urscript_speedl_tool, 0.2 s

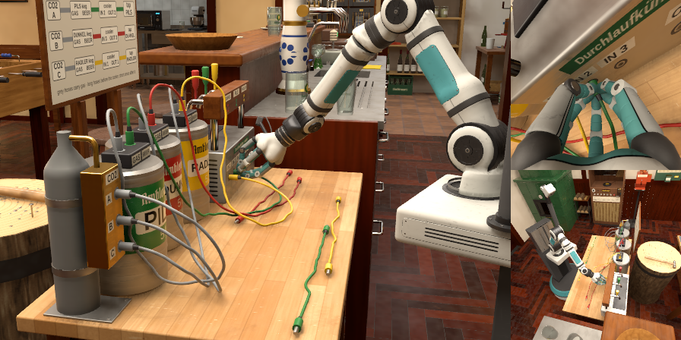R -38 469 1679, -74 65 15, 63 76 -14, 11, tips 0 -10 145, 11 -2 145, 9 13 147, -8 13 147, -11 -2 147. Base. Camera 547, 0 27 96, 100 0 0

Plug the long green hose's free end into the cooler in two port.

speedl(in_tool([-0.001, 0.018, -0.015, 0.06, 0.00, 0.00]), a=5)
rq_move(231)
set_thumb([0.000, 0.000, 0.000])
set_index([0.000, 0.000, 0.000])
set_middle([0.000, 0.000, 0.000])
set_ring([0.000, 0.000, 0.000])
set_little([0.000, 0.000, 0.000])
set_base([0.000, 0.000, 0.00])
